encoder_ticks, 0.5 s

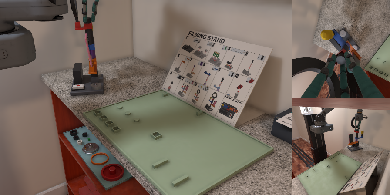R joints 25 -73 41 70 -10 77 135, 475 318 1205, -9 18 -98, 91 -38 -15, 31. Torso joints 976. Camera -2 -810 1386, 52 74 -43, 82 -57 -1
2330,1219,2520,2841,1936,2923,3584,31,976

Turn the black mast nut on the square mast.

2174,1374,2571,2733,1806,3137,2948,22,976
